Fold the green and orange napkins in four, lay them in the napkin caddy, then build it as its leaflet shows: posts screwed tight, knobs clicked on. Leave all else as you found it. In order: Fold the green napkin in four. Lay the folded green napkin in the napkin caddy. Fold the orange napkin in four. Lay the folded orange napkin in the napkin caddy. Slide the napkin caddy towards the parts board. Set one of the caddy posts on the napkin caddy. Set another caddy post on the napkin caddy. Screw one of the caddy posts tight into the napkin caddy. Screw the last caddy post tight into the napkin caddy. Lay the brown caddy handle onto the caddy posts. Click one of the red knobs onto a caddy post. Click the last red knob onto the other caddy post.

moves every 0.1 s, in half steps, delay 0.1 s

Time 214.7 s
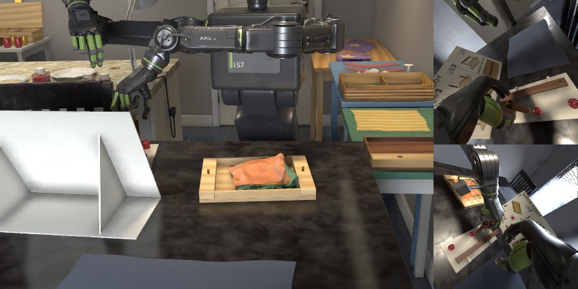C521 R413574614500600500537500407041t515519624i524575625m506576625r490540566l479539560e399565698 L441609591500600500596500529040t515481625i524426626m506426625r490460566l479461560e540562588

L504524501
L503508503
L503498503
hold
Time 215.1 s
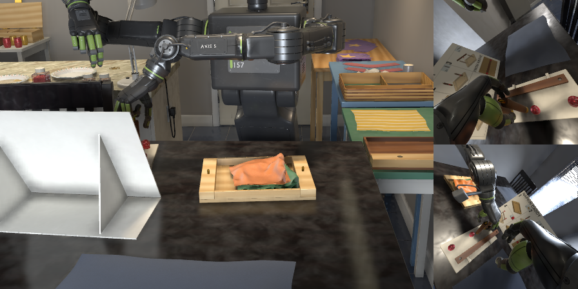C521 R413574614500600500537500407041t515519624i524575625m506576625r490540566l479539560e399565698 L441613591500600500596500529040t515481625i524426626m506426625r490460566l479461560e540564588

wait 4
L504496501
hold
hold
L503498500
Lt500487500i500513500m500512500
hold
